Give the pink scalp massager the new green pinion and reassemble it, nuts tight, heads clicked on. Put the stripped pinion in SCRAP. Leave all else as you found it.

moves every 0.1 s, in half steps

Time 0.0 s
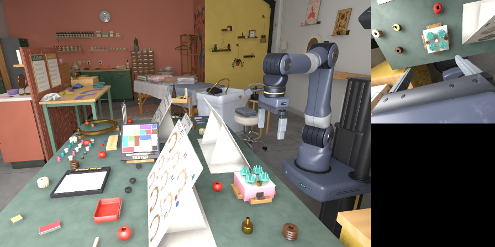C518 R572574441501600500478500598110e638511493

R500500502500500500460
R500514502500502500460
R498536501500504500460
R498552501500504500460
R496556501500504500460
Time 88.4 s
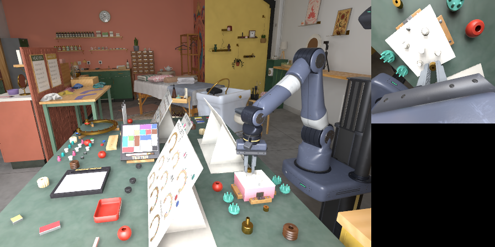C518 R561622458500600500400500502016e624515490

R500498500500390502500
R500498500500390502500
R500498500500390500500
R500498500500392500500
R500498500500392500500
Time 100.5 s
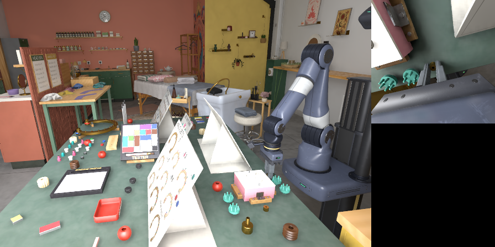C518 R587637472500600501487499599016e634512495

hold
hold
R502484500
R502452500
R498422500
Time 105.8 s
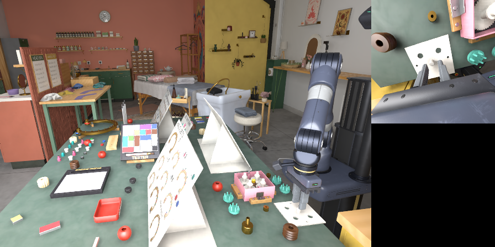C518 R591628415501600500487500599026e630519471

R474426530
R453460554
R437484571
R433496576
R433498578
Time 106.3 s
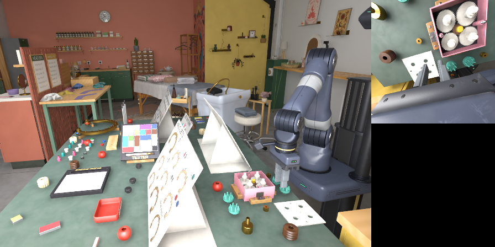C518 R580617427501600500487500599026e629516481

R433500576
R439508571
R447520561
R464532543
R485542519
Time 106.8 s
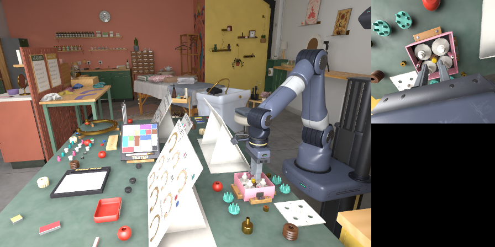C518 R563622446501600500487500599026e623517485

R497536503
R500516500
hold
hold
R501498502500500500474
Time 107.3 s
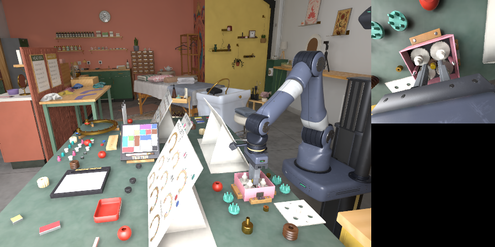C518 R562626446501600500487500599025e620518484

hold
hold
hold
R500496502
R500482502
R500464498
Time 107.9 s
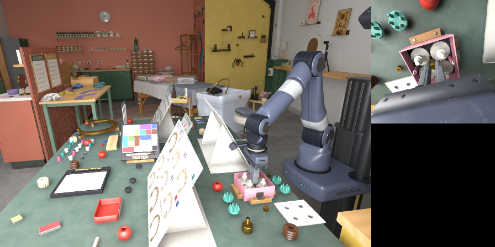C518 R562626446501600501487500599013e620518484

R496446484
R492456465
R485474438
R478492416
R476502405
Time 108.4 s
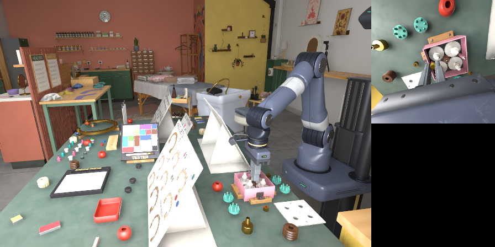C518 R559617433501600501487499599013e619520479

R477508410498500501500
R482538433
R488566458
R495574480
R499568496
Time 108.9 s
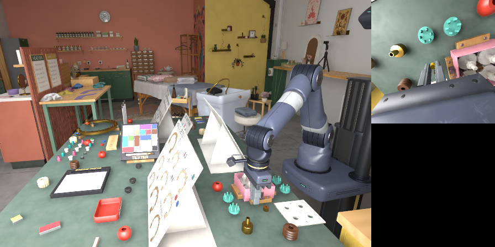C518 R555627417501600500487500599013e610530466

R501550502
R501532502
R501514502
hold
hold
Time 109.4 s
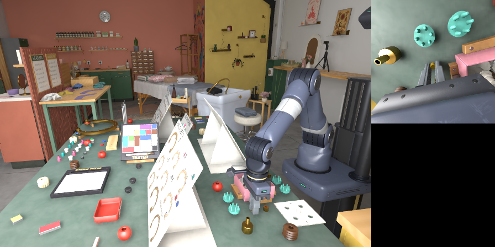C518 R555637417500600500487500599013e608532464

R501500504500500500513
hold
R501500502
hold
R501482502
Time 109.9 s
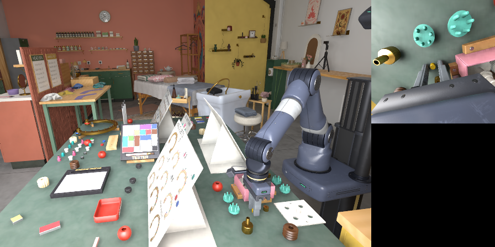C518 R555637417500600500487500599026e608532464

R501452502
R502424509
R506410518
R512422542
R520456575
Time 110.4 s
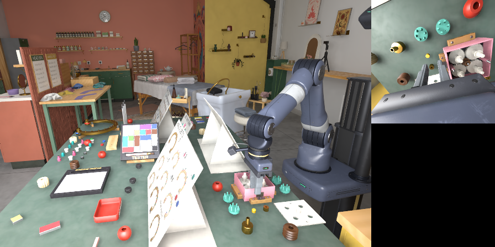C518 R556618423500600500487500599026e615525472

R525484597
R528496602
R525510589
R517530564
R509546537
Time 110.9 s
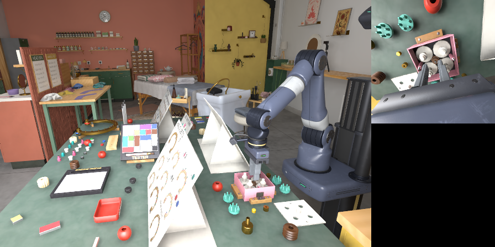C518 R562622445500600500487501599026e622517485

R504552516
R501540504
R500518500
hold
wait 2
R501498502500500500474
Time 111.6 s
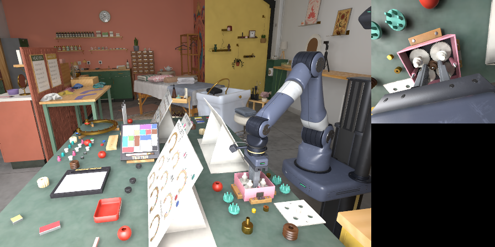C518 R562629446500600500487500599026e619518483

hold
hold
hold
hold
hold
R500488500
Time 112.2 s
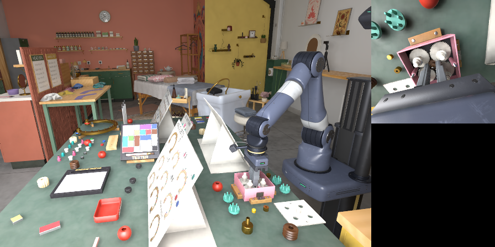C518 R563629446500600500487500599016e619518483

R500466500
R501442504
R501422511
R502414525
R504414549
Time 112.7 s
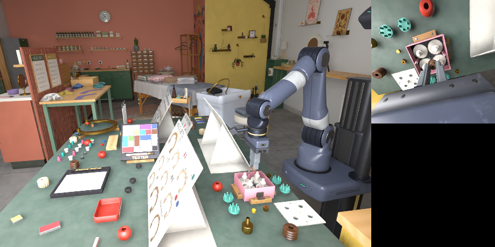C518 R563612449500600500487500599016e627514489

R504420565500502498500
R504426573
R503428577502502500500
R503432579502504500500
R504432583
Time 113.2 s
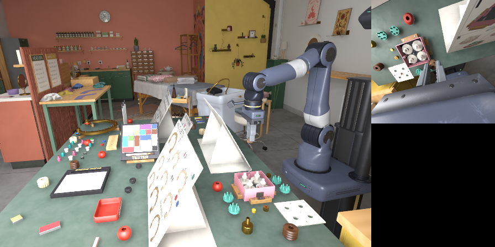C518 R563592468500600500489500599016e639510500

R502436583500504500500
R501440585500506500500
R501440587502506499500
R501442587502508499500
R501444585502508500500
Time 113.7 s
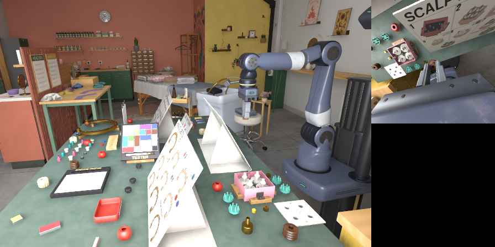C518 R563574492501600500495500600016e647509505

R501446587502510500500
R502448591500512500500
R503460585500514500500
R503478571502514500500
R502492550502510499500
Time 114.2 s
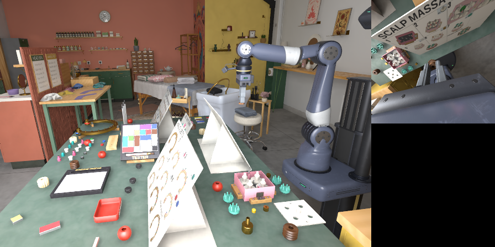C518 R564563516500600500507500600016e648509506

R500498523
R501500504
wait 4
R500500500
hold
R500500500
hold
R500500500
E498500
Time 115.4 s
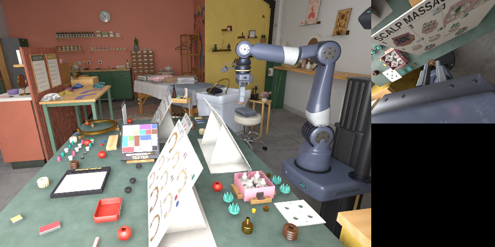C518 R564563517501600500508500600016e648509506

E486499
E463498
E433496
E402494
E376492
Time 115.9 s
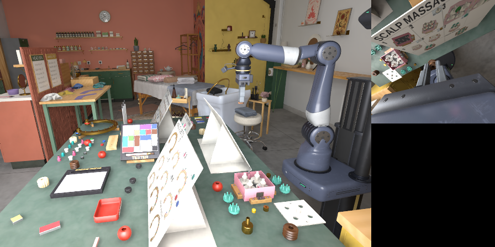C518 R564563517501600500508500600016e648509506

E356491
E345491
E342491
E347491
E363492
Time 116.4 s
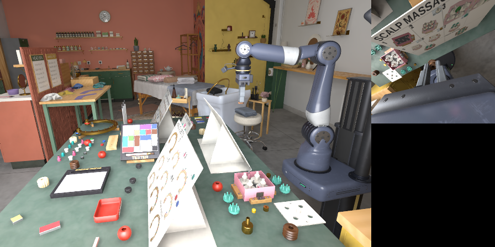C518 R564563517501600500508500600016e648509506

E385493
E414495
E447497
hold
hold
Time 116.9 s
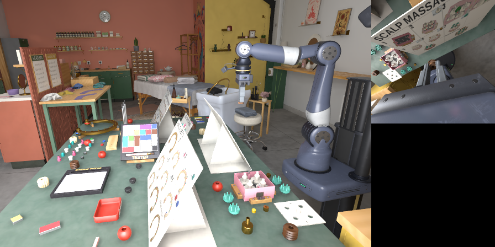C518 R564563517501600500508500600016e648509506

hold
hold
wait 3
B500498500
B499493500
B498487499
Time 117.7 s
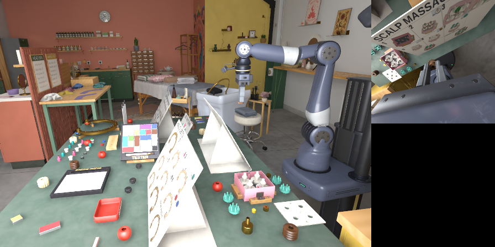C518 R564563518501600500508500600016e647509507

B497482498
B496477498
B495471498
B495466498
B494462498
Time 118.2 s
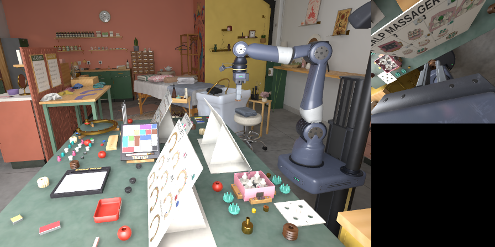C518 R563563531501600500508500600016e647509522

B493458497
B493452497
B492448496
B491445496
B490441496
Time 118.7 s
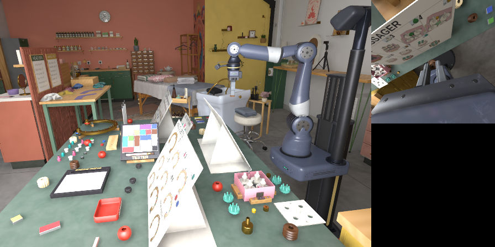C518 R561563562501600500510500600016e645509549

B490439496
B490436495
B490434495
B489430496
B489429496
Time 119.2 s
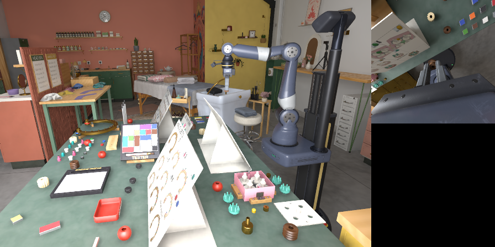C518 R560563596501600500511500599016e643509586

B488429495
B488429495
B489429495
B489429495
B488428495
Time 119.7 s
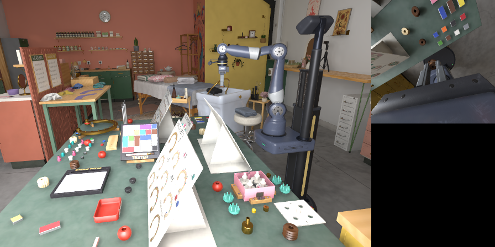C518 R559563642501600500513500599016e642509626

B488429495
B489431495
B490433495
B490436496
B490439496
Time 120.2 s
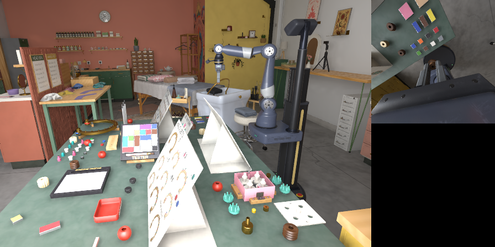C518 R559563683501600500515500599016e642509665

B491442496
B491445496
B492450496
B493454497
B494458497
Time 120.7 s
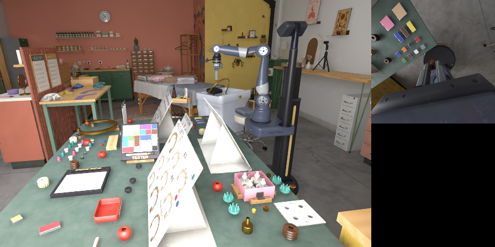C518 R560563714501600500517500599016e642509695

B494462498
B495468498
B495472498
B496477498
B497483499
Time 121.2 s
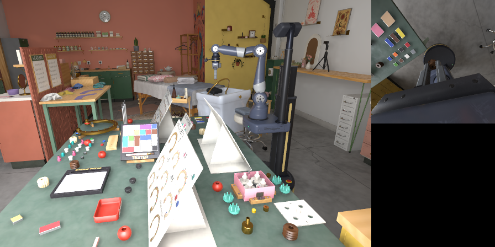C518 R560563733501600500517500598016e642509713

B498489499
B499494500
B500497502
B501494507
B502488514
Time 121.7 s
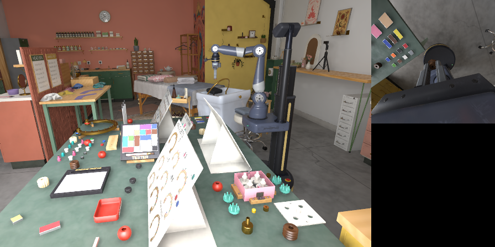C518 R560563735501600500517500599016e642509717

B503480522
B504474530
B505468537
B507462545
B508457551
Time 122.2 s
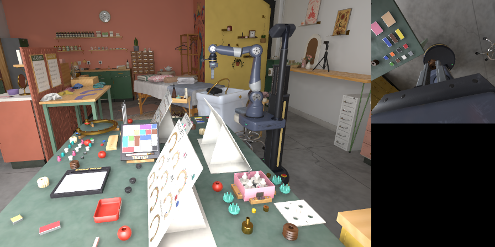C518 R555563737501600500506500600016e638509729

B509452557
B510447561
B511444566
B512440571
B513437574
